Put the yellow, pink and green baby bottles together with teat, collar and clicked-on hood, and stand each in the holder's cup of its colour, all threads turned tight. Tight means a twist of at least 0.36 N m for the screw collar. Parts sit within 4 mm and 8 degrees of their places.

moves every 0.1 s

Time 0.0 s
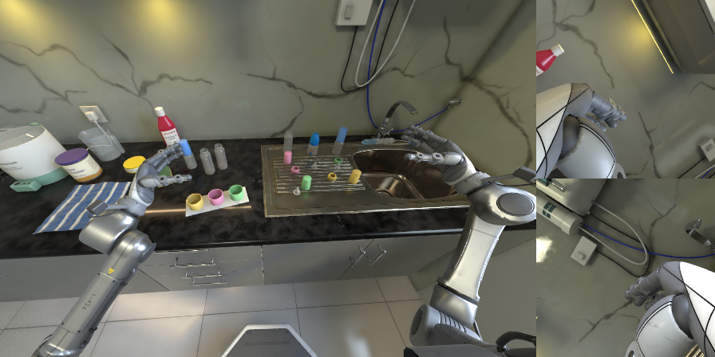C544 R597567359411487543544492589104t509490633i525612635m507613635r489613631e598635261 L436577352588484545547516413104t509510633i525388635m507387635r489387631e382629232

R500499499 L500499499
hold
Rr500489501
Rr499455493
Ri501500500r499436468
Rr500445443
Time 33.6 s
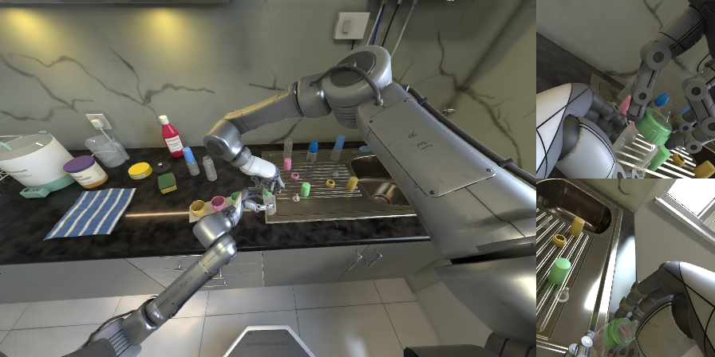C545 R498612357508600501595492470029t515527634i526573635m506573635r489546560e538525336 L498626357592531522523500403033t514475634i525427635m506425635r489426631e407640255

R502503499504558499500t504541483 Lt498459483
R501502500505558499500t503541483 Lt498459483
R501502499504558499500t503541483e522522507 Lt498459483
R502502499504557499500t503541483 Lt498459483
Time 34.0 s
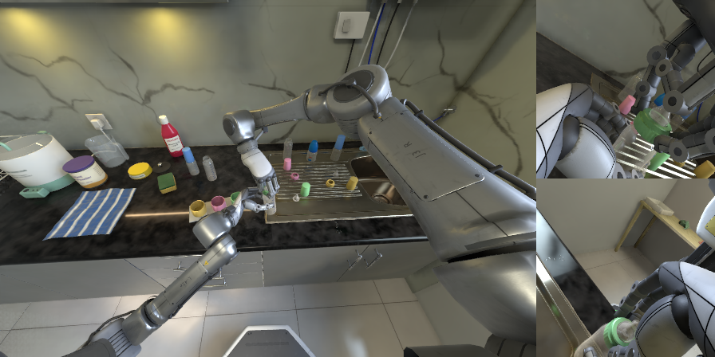C545 R498612357511599499551494414029t515527634i526573635m506573635r489546560e542532338 L498626357592531522523500403033t514475634i525426635m506425635r489426631e407640255

R502502499504557499500t503541483 Lt498459483
R502502499505558500500t503541483 Lt498459483
R502502499505557500500t503541483 Lt498459483
R502501499503550500500t503541483 Lt498459483
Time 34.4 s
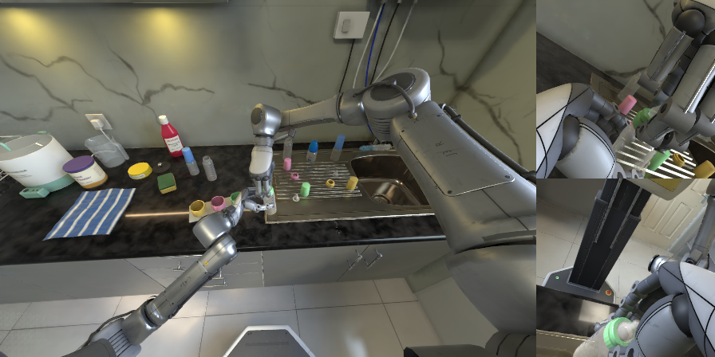C545 R498613357511599498472501404029t515527634i526573635m506573635r489546560e560534338 L498626357593531522523500403033t514475633i525426635m506425635r489426631e407640254

R502501499502539500500t503541483 Lt498459483m500513495
R501501499502523500500t503541483 Lt498459483
R501502499501509501500t503541483 Lt497459483i497523492
Rt503541483 Lt497459483
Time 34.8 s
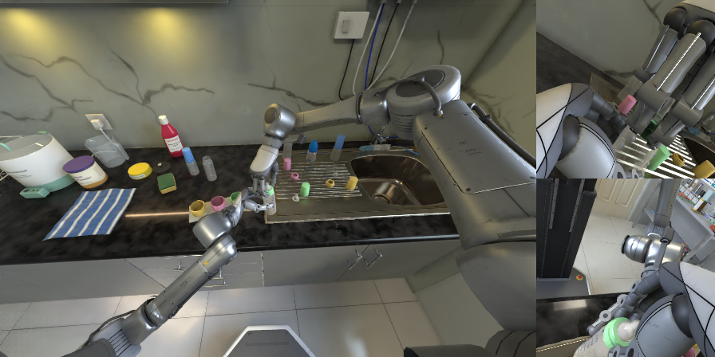C545 R498613357510599496439503421029t515527634i526573635m506573635r489546560e571532337 L498626357593531522523500403033t514475633i525426635m507425635r489426631e407640255

Rt503541483 Lt497459483
R500499499t503541483 Lt497459483
Rt503541483 Lt497459483
Rt503541483 Lt497459483
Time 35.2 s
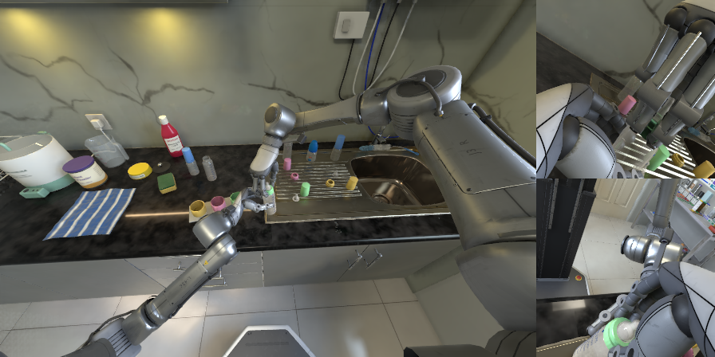C545 R498612357510599496439502421029t515527634i526573635m506573635r489546560e571532337 L498626357593531522523500403033t514475633i524426635m507425635r489426631e407640255

Rt503540483m500480492 Lt497459483
R500499499t503540483 Lt497459483
Rt503541483 Lt497459483
Rt502541483 Lt497459483
Rt502541483 Lt497459483
Rt502539484m500481492 Lt497459483
R501501499500499500500t500520495i498489497m500491497 Lt497459483
R501503498500498500500t500499500i500500501m499500500 Lt497459483
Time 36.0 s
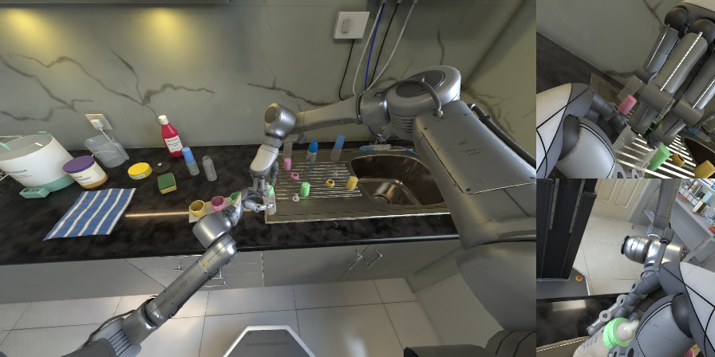C545 R498612357509599496439502421030t515527634i526573635m507573635r489546560e571532337 L498626357592531522523500403033t514475633i524426635m507425635r489426631e407640255

R501503498500498500500i500501500m499500500 Lt497459483
R501502499500497500500i500501500m500501500 Lt497459483
R501501499500497500500t500500499m500501500 Lt497459484
R500501499500497500500i500501500m500502500 Lt497459484
